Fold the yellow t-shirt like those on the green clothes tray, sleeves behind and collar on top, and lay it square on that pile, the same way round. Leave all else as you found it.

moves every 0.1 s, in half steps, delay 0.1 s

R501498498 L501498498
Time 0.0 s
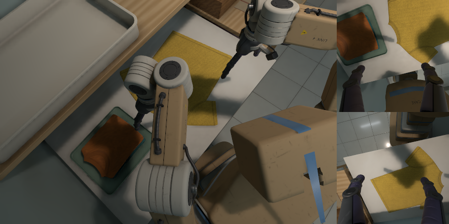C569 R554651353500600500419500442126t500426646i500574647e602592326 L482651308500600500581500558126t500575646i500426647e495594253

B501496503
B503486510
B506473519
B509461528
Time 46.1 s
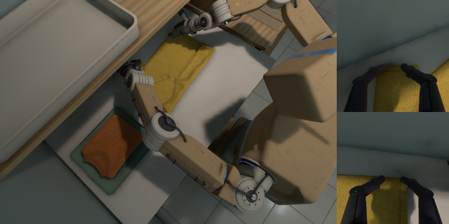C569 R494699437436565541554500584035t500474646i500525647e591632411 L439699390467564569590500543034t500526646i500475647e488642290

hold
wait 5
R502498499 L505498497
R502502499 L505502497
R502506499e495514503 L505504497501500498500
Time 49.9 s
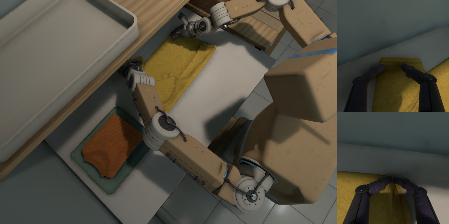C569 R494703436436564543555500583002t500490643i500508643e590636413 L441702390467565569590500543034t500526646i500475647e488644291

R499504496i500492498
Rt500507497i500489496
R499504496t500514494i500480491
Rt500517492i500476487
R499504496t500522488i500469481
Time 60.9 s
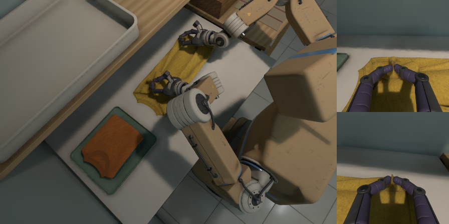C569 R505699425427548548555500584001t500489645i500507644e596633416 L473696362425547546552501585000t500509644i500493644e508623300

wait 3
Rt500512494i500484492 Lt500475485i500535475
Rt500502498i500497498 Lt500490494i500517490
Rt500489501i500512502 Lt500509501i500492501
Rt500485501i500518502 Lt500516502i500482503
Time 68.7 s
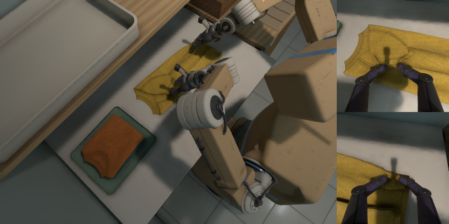C569 R522696416450581532555500584026t500478646i500521647e603621413 L497695357449581529549500587022t500519646i500481646e514611294

hold
hold
hold
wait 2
R501496498t500505500i500495500 L501494498505492497500t500497499i500504499
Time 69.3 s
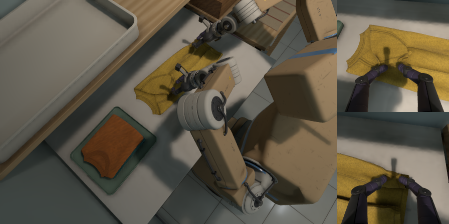C569 R522695416451581532555500584026t500478646i500521647e603621413 L497694357449581529549500587022t500519646i500481646e514611294

L499492498510484494500t500486495i500520492
Ri500495500 L499492498512480493500t500496499i500505499
Rt500503499i500495498 L499494496513478491500t500486494i500520491
Rt500510496i500485494 L497494495515478492500t500505503i500493504
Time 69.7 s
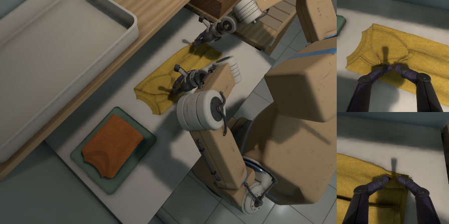C569 R522695416451581532555500584017t500483646i500516647e603621413 L497693357449581529538492592003t500511643i500492643e514611294

Rt500504499i500494498 L495492495514478494500t500495499i500507498e503496497
Rt500508497i500488495 L495492495513476491500t500506504i500490505e511492497
Rt500496503i500507504 L497494495513476491500t500504502i500493503e505496497
L493494496515476492500
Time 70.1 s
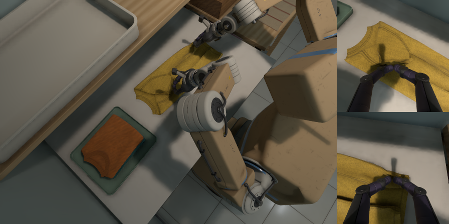C569 R522695416451581532555500584000t500490643i500506643e603621413 L496692356449581528521480596003t500511645i500492644e515610293

Ri500509504 L493494496515476492500
L493494494513474491500
Rt500499500 L491494493513474491500
L491496493515474490500
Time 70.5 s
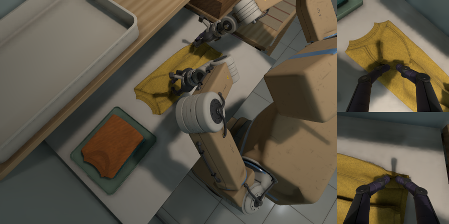C569 R522695416451581532555500584012t500485646i500514647e603621413 L494691356449582527504471596012t500515646i500486646e513610292

L491496493515472490500
L491496493513472491500e500498500
L490494493515472492500e507492498
L490494493515472492500e501496496
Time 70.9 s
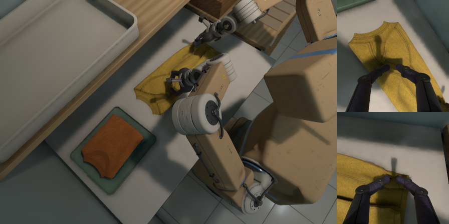C569 R522695416451581532555500584013t500485646i500515647e603621413 L492691355450583525479461590013t500515646i500486646e512610291

L490496493515472492500
L487498494515472492500
L488498492515470490500
L490498493515470490500
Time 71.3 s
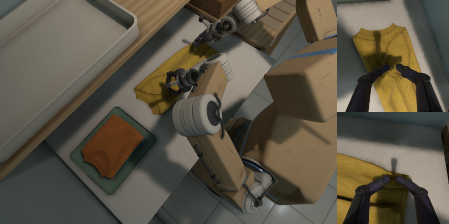C569 R522695416451581532555500584013t500485646i500515647e603621413 L489691354450583524458453578013t500515646i500486646e510610290

L490498493513472491500
L488498492513470491500e498502499
L488498492515470492500e504496499
L488496492515468492500e501498498
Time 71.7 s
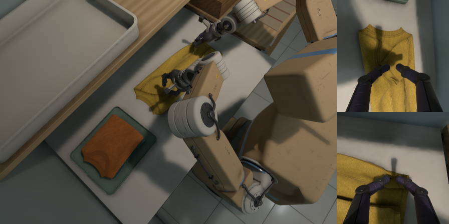C569 R522695416451581532555500584013t500485646i500515647e603621413 L487691353451585521439450561013t500515646i500486646e510610290

L488498492515470492500
L486500492515470492500
L486500492515468492500
L488500492515468492500
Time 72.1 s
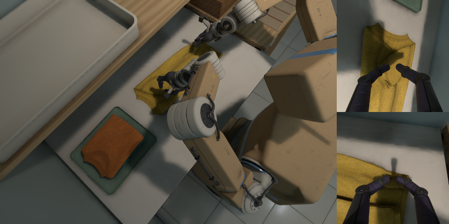C569 R522695416451581532555500584013t500485646i500515647e603621413 L484691352452586519424449540013t500515646i500486646e508612289

L488500492514468494500
R501496498500502500500 L488500492512470493500
L488500492512470493500e498504501
R501494498500502500500 L488502492514468494500e504498501
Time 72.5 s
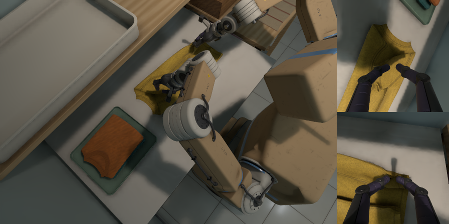C569 R522695416451581533556500583013t500485646i500515647e603621413 L481692351453587517414451515013t500515646i500486646e506613289

R501494498500502500500 L488502492514468494500e499502502
R500494500500502500500 L488500492514470494500e491508502
R498494501500504500500 L487502494514470494500
R498494501 L487502494514468494500
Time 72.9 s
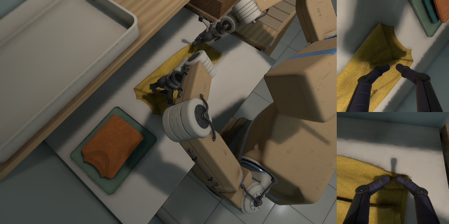C569 R522694417451581533557500582013t500485646i500515647e603620412 L478693349453587515412455489013t500515646i500486646e505613289

R497496503500504500500 L488502492512468493500
R496496507498504499500 L488502492512468493500
R496494507499504498500 L488502492514470496500
R495494509501504498500 L488504492514470496500e498504501
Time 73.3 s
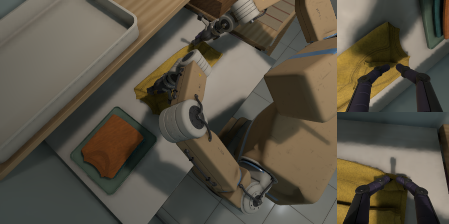C569 R521694418453581534559501581013t500485646i500515647e602620411 L475694349455588512415461464013t500515646i500486646e503616289

R493496509500506500500 L490504493514470496500e505498504
R493498509500506500500 L491502493512470495500
R493500510500504500500 L491502493512470495500
R493500510500504500500 L491504493514470496500
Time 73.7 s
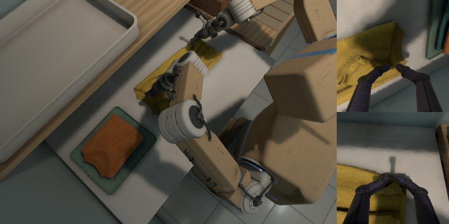C569 R519694420455582536562500578013t500485646i500515647e600621411 L472695348455589511424469443013t500515646i500486646e503616289

R495500511500506500500 L491504493514470496500
R495502511500506500500 L491504493511472497500
R495504509501504498500 L491504493511472497500
R496504507501504498500 L493504496511472497500
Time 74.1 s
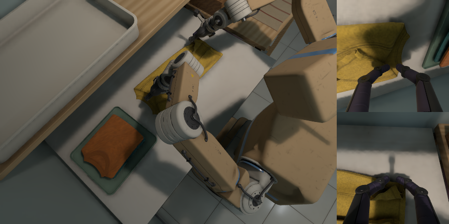C569 R518695423456582537565500576013t500485646i500515647e598622410 L470696347456589509438477425013t500515646i500486646e501618289

R496504505500504500500 L493502496513472498500e501504504
R499506504500504500500 L495504495513474498500e507496504
R501508502500504500500 L497504495511474497500
R502508501500504500500 L497504497511474497500
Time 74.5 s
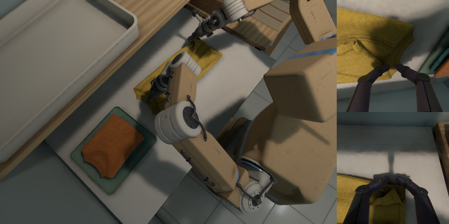C569 R517697425458583538567500574013t500485646i500515647e596623410 L469698346456589508454486412013t500515646i500486646e501618289

R500506500500504500500 L497504497511476497500
R501506498500504500500 L497502495511476497500
R503506497 L499502496511476499500
R503506497500502500500 L499504498511476499500
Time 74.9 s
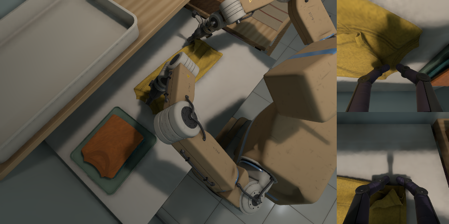C569 R517699425459583539569500572013t500485646i500515647e595624410 L468699346457590507472494404013t500515646i500486646e500620289

R503504497 L501504498511480499500
L501500498506488500500
hold
R502496499
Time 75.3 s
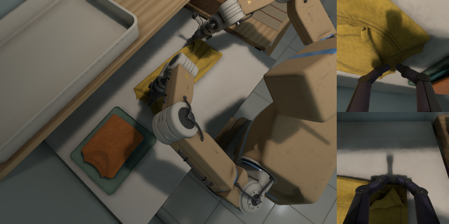C569 R517700425460583539570500571013t500485646i500515647e595625410 L467700346456590507483500401013t500515646i500486646e499621290

hold
hold
L501500496
hold
L501500498
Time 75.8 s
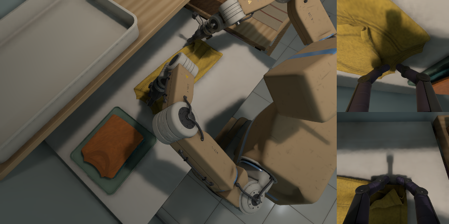C569 R517700425460583539570500571013t500485646i500515647e595625410 L467700346456590507483499401013t500515646i500486646e499621290

L501500498
L502502499
hold
L501500498
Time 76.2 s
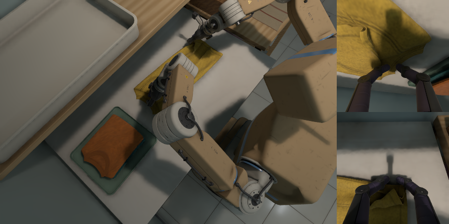C569 R517700425460583539570500571013t500485646i500515647e595625410 L467701346456590507483499401013t500515646i500486646e499621290

L501500498
L501500496
L503500497
L502500499
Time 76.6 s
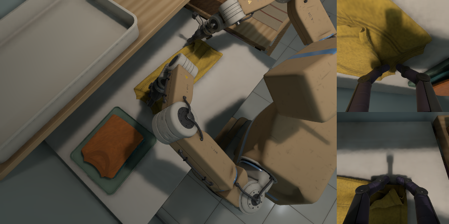C569 R517700425460583539570500571013t500485646i500515647e595625410 L467701346456590507483499401013t500515646i500486646e499621290

L501500498
L501500498
L501500498
hold
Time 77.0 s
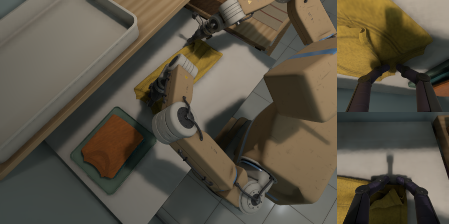C569 R517700425460583539570500571013t500485646i500515647e595625410 L467702346456590507483499401013t500515646i500486646e498622290

hold
R502496492 L503498497
R502496486
R501496484
R502496486499500498500
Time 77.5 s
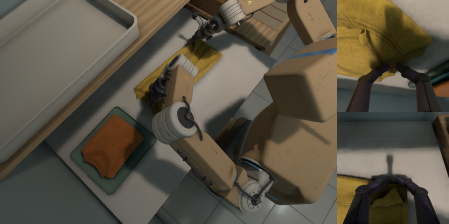C569 R517700423460583539570500571013t500485646i500515647e594624409 L468702346456590507483499401013t500515646i500486646e498622290

R506496487 L501498498
R510496488500502500500
R512498489
R513498491
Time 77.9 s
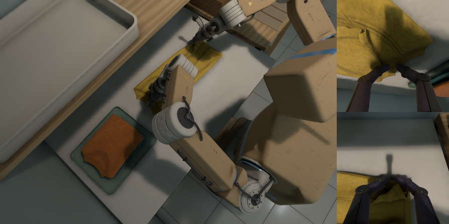C569 R518700421460583539570500571013t500485646i500515647e594624409 L467702346456590507483499401013t500515646i500486646e498622290

R511498491
R512496489
R512496489
R512498489
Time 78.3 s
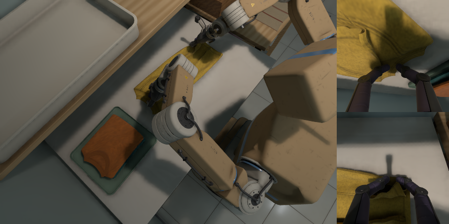C569 R520700419460583539571500571013t500485646i500515647e596623409 L467702346456590507483499401013t500515646i500486646e498622290

R512498489
R513498489
R513498489
R511498491
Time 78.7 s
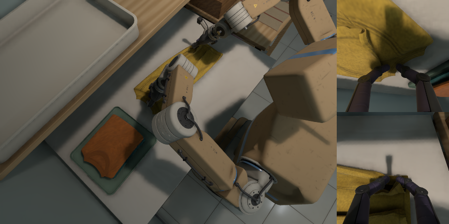C569 R523700417460583539571500571013t500485646i500515647e596622409 L467702346456590507483499401013t500515646i500486646e498622290

R511498491499500498500
R512496489497500497500
R512496489497500497500
R512498489497500495500
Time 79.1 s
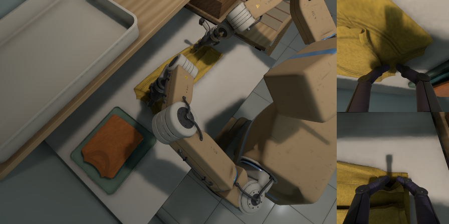C569 R525700415461584538570500571013t500485646i500515647e597622409 L467702346456590507483499401013t500515646i500486646e498622290

R512498489497500495500
R512496489495500496500
R512496489495500496500
R512498489497500497500
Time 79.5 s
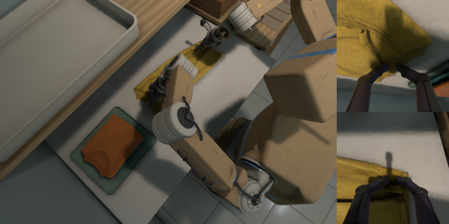C569 R527700413464586536570500571013t500485646i500515647e598621410 L467702346456590507483499401013t500515646i500486646e498622290

R512498489497500497500
R513496489497500495500
R513496489497500495500
R512496489497500497500
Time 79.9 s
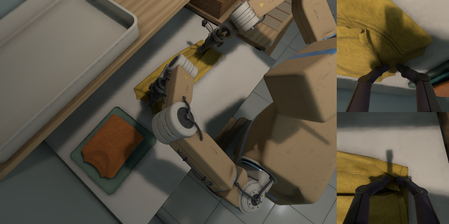C569 R530700411467588534570500571013t500485646i500515647e598621409 L467702346456590507483499401013t500515646i500486646e498622290

R512498489497500497500e501496498
R512498489495500496500e501494496
R512498489495500495500e501498498
R512496489
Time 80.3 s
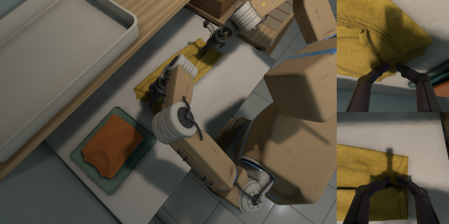C569 R532700409469590531570500571013t500485646i500515647e599619409 L467702346456590507483499401013t500515646i500486646e498622290

R512496489497500497500
R511496491497500497500
R507492491
R503488490e499488489
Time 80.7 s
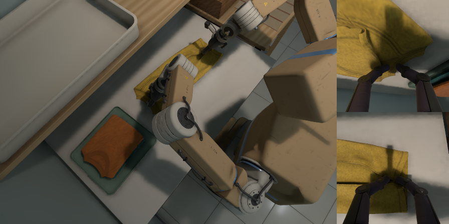C569 R534700407471591529570500571013t500485646i500515647e600619409 L467702346456590507483499401013t500515646i500486646e498622290

R501484490e500482485
R502484492e499484487
R502486492
R502486492
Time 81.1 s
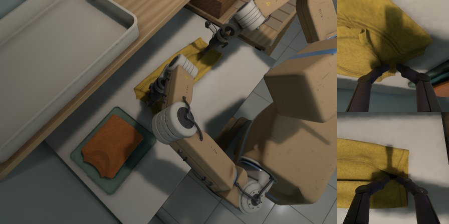C569 R534697406471591529570500571013t500485646i500515647e601615406 L467702346456590507483499401013t500515646i500486646e498622290

R502490494
hold
R501496498
hold
hold
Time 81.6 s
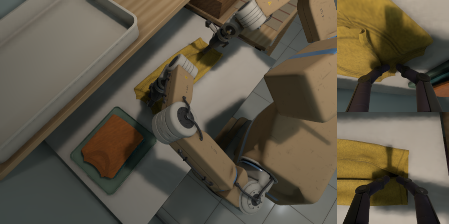C569 R534696405471591529570500571013t500485646i500515647e601614406 L467702346456590507483499401013t500515646i500486646e498622290

R493498496498500499500
R484498491
R477496487499500498500
R473496484
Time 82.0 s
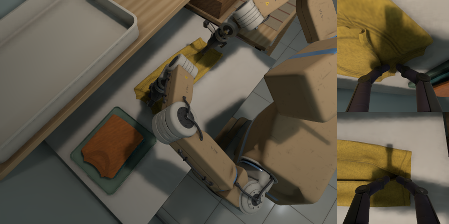C569 R532696404472592528570500571013t500485646i500515647e599615405 L467702346456590507483499401013t500515646i500486646e498622290

R469500483499498498500
R469502485
R473506486498500499500
R477508487498500499500
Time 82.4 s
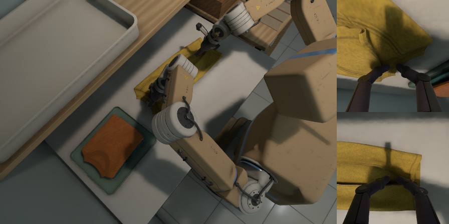C569 R524697401474593526570500571013t500485646i500515647e592616400 L467702346456590507483499401013t500515646i500486646e498622290

R480508490497500497500
R486510492
R491512493498500499500
R495512496498500499500
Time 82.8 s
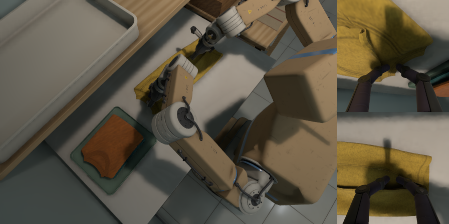C569 R521700399475594525570500571013t500485646i500515647e588619398 L467702346456590507483500401013t500515646i500486646e498622290

R499510498
R501508498
R502504499500500500500
hold
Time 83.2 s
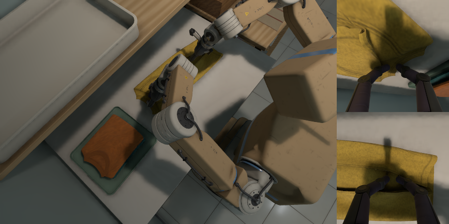C569 R520702399476594524570500571013t500485646i500515647e587620398 L467702346456590507483500401013t500515646i500486646e498622290

hold
hold
hold
hold
R502498501
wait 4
L501498498
L501500498
R502500499
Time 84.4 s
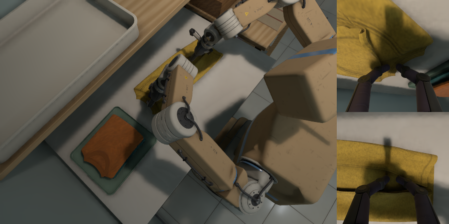C569 R520702399476594524570500571013t500485646i500514647e587620399 L467702346456590507483500401013t500515646i500486646e498622290

L501500498
R500500500
hold
Lt500501500
Ri500501500
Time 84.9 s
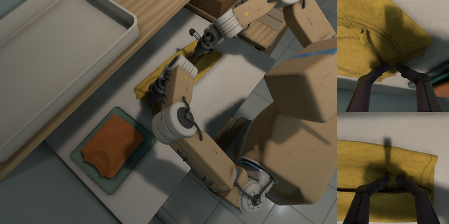C569 R520702399476594524570500571013t500485646i500514646e586620399 L467702346456590507483500401013t500515646i500486646e498622290

hold
R503500497500502500500 L500500500
R508500494498504499500 L497500503501504502500i500499501
R511500491499508498500 L496500505501508502500
R513502489497510497500 L496498507501510504500
R514502487497512497500 L493498509501512504500
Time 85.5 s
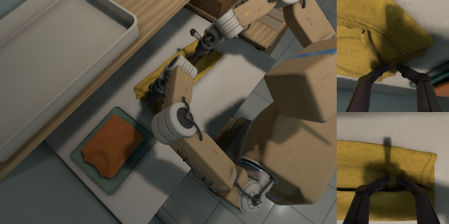C569 R522702398477594524573500568012t500485646i500514646e586620398 L466702347455589509480500402013t500515646i500486646e498622290

R514502487497512497500i500502501 L495498511503514505500t500500501i500498501
R515504485495512495500 L497496512502514507500
R517504484495514495500t500499500 L496496513502514507500
R518504482495516495500 L494496515502516507500i500499500
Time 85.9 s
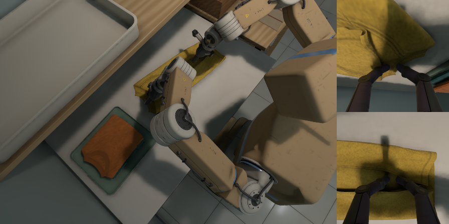C569 R524702396481595523578500562012t500485646i500514646e586620397 L465702349453587514471500404013t500515646i500486647e497622289

R518504482493516494500i500502502 L494496513502516507500t500500499
R518504480491516495500i500503502 L496498513502516507500i500500499
R518504480493516496500 L496498515503516505500
R518506480493516494500t500499501 L493500517503516505500
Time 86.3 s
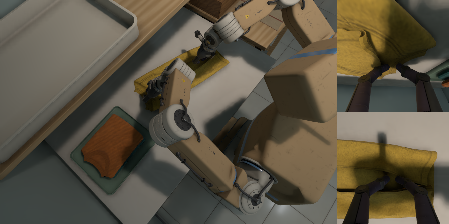C569 R527702393487597521585500553012t500485646i500513646e585620397 L464702352451585521460499408014t500515646i500485647e497622288

R516504480491516493500 L493500517505516505500
R516504480491518495500i500505502 L495500519504518507500
R514504479491516495500 L497500518503516505500
R514504479491516495500i500505502 L497500518503516505500
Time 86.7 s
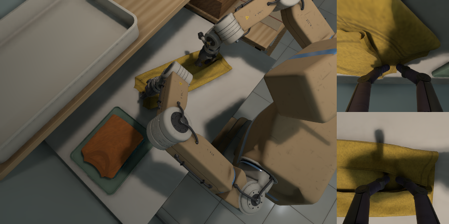C569 R530702388492598517591500540012t500485646i500513646e584621396 L462702357451582530448499415013t500515646i500486646e495623287

R514504481491516495500 L498500516503516505500
R512502480490516497500i500505502 L500496515503514503500t500497499i500505498
R512502480490514497500 L502496515503514503500t500493498i500510497
R511502482490512497500 L502494515503514503500i500509497
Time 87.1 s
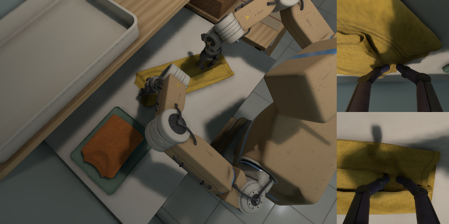C569 R532702385496599511595500530013t500485646i500515647e584621396 L461702361452580536439500421010t500514645i500488645e493624286

R511502484492512498500 L501494511503512503500t500498500i500502500
R508502486492512498500i500504502 L501496511503510503500t500505502i500492503
R508502486494510498500 L501498511501510502500
R505502489496506499500 L500498508
